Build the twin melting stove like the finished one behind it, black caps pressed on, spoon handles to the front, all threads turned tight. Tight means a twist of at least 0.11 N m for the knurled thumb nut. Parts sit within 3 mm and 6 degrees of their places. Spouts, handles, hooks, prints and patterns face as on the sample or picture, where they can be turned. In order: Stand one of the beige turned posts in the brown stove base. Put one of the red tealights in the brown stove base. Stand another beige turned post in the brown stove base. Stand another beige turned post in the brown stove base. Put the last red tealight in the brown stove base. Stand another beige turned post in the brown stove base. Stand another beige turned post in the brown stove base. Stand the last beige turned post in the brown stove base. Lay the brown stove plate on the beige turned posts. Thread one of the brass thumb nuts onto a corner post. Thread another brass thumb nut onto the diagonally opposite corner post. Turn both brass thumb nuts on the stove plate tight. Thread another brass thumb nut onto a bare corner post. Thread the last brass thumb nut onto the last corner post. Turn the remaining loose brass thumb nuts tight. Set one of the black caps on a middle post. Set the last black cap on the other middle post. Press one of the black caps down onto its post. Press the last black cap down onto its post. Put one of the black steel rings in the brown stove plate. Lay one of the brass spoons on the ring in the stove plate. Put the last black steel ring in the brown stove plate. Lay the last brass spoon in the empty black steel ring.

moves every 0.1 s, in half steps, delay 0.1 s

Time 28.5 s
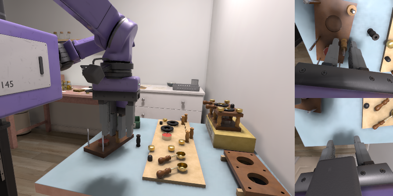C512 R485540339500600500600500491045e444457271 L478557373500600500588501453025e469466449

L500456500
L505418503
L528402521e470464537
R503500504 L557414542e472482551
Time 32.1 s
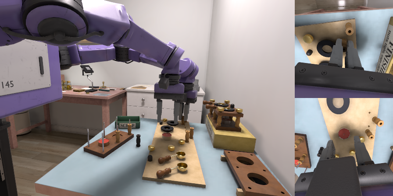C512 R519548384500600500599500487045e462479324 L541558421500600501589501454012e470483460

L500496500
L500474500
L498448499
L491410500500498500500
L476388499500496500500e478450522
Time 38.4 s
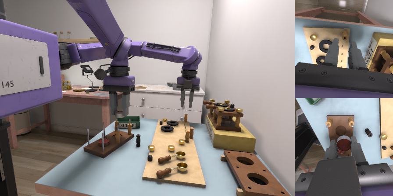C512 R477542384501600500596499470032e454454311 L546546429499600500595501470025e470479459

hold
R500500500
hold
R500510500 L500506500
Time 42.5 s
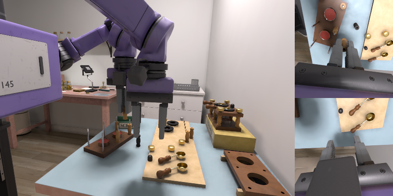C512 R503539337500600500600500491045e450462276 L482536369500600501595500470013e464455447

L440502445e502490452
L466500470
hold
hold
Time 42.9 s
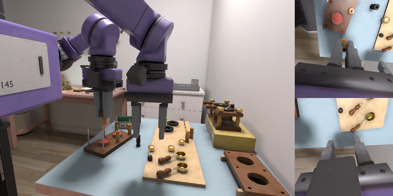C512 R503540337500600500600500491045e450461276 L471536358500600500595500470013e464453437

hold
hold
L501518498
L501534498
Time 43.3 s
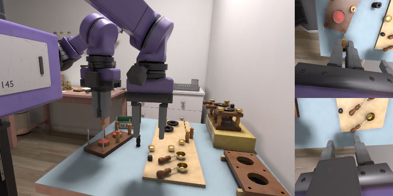C512 R503540337500600500600500491045e450461276 L470536358500600500595500470013e464453437

L500544500
L500546500
L500568500e521532486
L500590500e526544479
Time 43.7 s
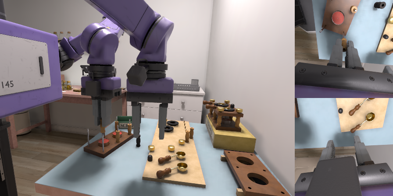C512 R503540337500600500600500491045e450461276 L470543358500600500595500470013e466455435

L499590502
L500568500500500500512
L500538500
hold
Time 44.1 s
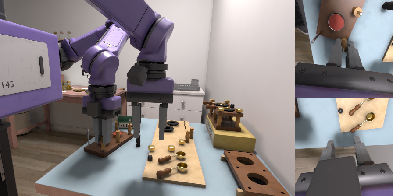C512 R503540337500600500600500491045e450462276 L470556358499600500595501470025e469461432

hold
L500498500
L500480500
L500456500
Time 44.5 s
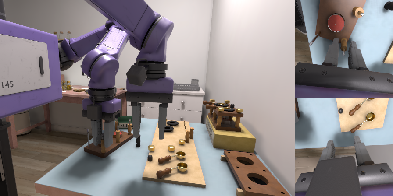C512 R503540337500600500600500491045e450462276 L470557358500600500595500470025e470462431

L500428500e483468521
L504410502e478464527
L531410513e481474538
L567424527e487486545
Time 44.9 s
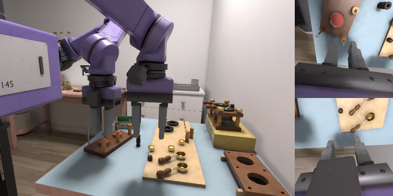C512 R503540337500600500600500491045e450462276 L470548358500600500595500470025e468457434

L603450540500500500500e498506548
L623474548e508522542
L632492553e512532535
L636498555e513536527
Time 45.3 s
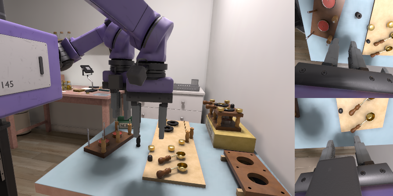C512 R503539337500600500600500491045e450461276 L486538364500600500595500470025e466457441

L636500555e515538519
L637500553
L636500555
L637502553
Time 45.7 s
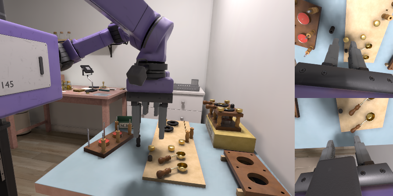C512 R503539337500600500600500491045e450462276 L507537372499600500595501470025e469463445

L637502553e520542483
L635504552e522548473
L627520550
L614538546
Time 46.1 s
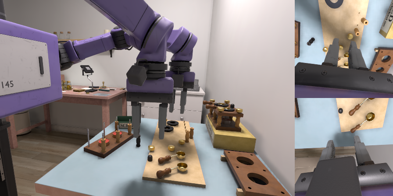C512 R503540337500600500600500491045e450461276 L526538380499600500595501470025e472469442

L582554532
L549558518
L521544506
L506526501
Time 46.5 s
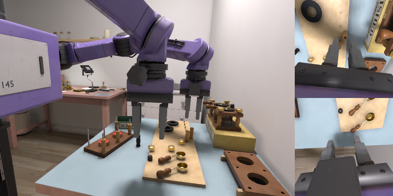C512 R503540337500600500600500491045e450461276 L541546386499600500595501470025e475478436

hold
hold
L501500498
hold
hold
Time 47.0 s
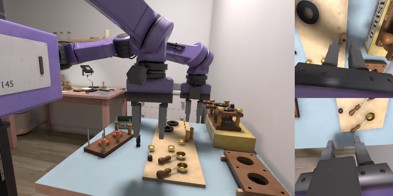C512 R503540337500600500600500491045e450461276 L542548386500600500595500470025e476479436

hold
L498526499
L498552499
L498566499
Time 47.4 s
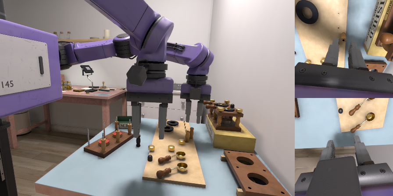C512 R503540337500600500600500491045e450461276 L542549386500600500595500470025e476479435

L500558500
L500536500
hold
hold
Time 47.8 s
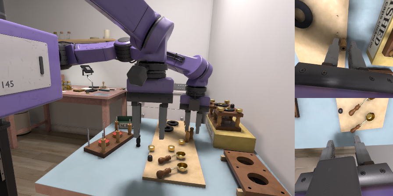C512 R503540337500600500600500491045e450461276 L542558386500600500595500470025e476483435

L500500500500500500483
L500500500
hold
hold
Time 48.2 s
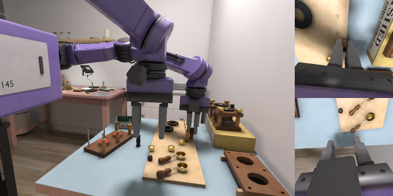C512 R503540337500600500600500491045e450461276 L542558386500600500595500470013e476484435

L500496500
L500476500e496494509
L497446501e496482512
L491410500500502500500
L477388497500504500500
L444392496500506500500
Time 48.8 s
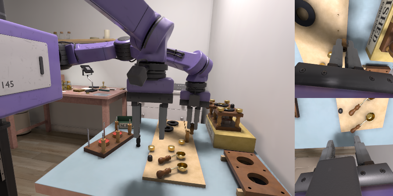C512 R503540337500600500600500491045e450462276 L541552386500600500595500470013e476481436

L408416492500508500500
L377450492500508500500e466440577
L357476491499508502500
L351492490501510503500
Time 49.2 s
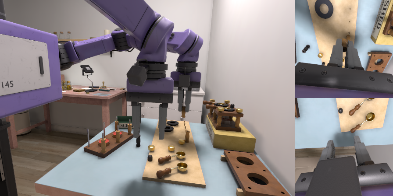C512 R503540337500600500600500491045e450462276 L533538385501600500594499467013e472470444

L347498488501510503500
L347500488501510503500e467468548
L346502490501510503500e470472543
L346500490499510502500e470476537
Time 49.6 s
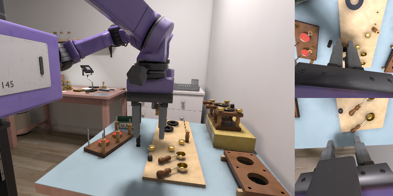C512 R503540337500600500600500491045e450462276 L507536383501600500592499462013e466463454

L348502491501510503500e473474527
L351502490499508502500e474474521
L356502488501508503500e478472509
L376500489e483474503
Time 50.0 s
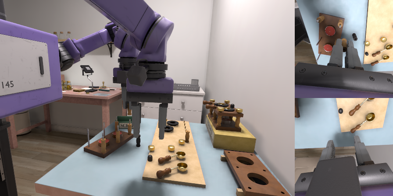C512 R503540337500600500600500491045e450462276 L486536382501600500590499457013e461459459

L403500494501504503500
L439500496
L469502500
hold
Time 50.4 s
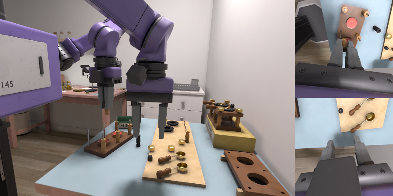C512 R503539337500600500600500491045e450462276 L468536380501600500589499455013e459455460

hold
hold
L499520497
L499536497
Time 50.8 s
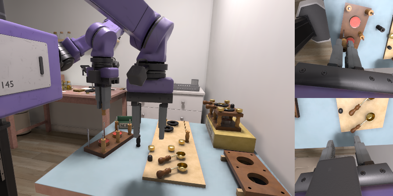C512 R503540337500600500600500491045e450462276 L465536380500600500589500455013e459455460

L499546497
L500546500
L500568500e525532486
L499590502e533544483
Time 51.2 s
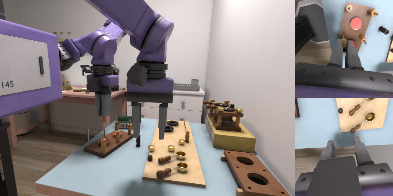C512 R503540337500600500600500491045e450462276 L465543380500600501589500454013e461457458

L499590502
L500568500498500499513
L500536500
L498516499
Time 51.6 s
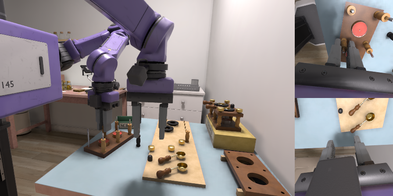C512 R503540337500600500600500491045e450461276 L465556380500600500589500454026e466463455

hold
L500498500
L500480500
L500456500
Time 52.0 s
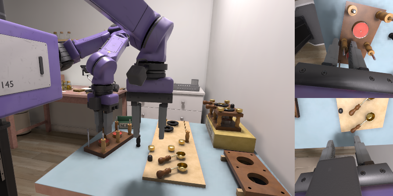C512 R503540337500600500600500491045e450462276 L465557380500600500589500454026e466464455

L500426500
L504408500e470464521
L534410499e474472521
L568424498e487488513
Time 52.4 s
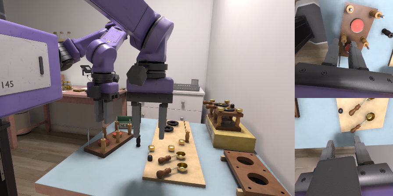C512 R503540337500600500600500491045e450462276 L465548380500600500589499454026e463459457

L602450497e502504501
L622474498e513518491
L631490497e523526480
L635498498e527528473
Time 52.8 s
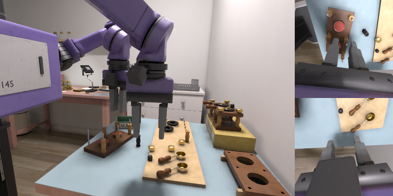C512 R503540337500600500600500491045e450461276 L481538380500600500589500454026e462459458

L638500498e530530466
L638502498e530530462
L638502498e531532455
L638502498e532534449
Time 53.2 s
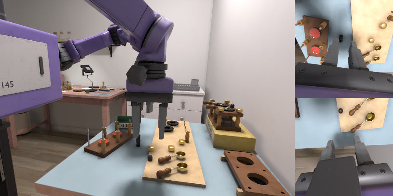C512 R503540337500600500600500491045e450462276 L502538379499600500589501454026e466463454

L638502498e532538440
L635506498e533544434
L624524498
L609542497
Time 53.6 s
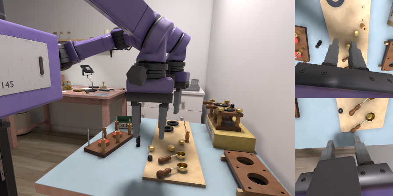C512 R503540337500600500600500491045e450462276 L524538379499600500589501454026e471469445

L577556498
L547558499
L521542499
hold
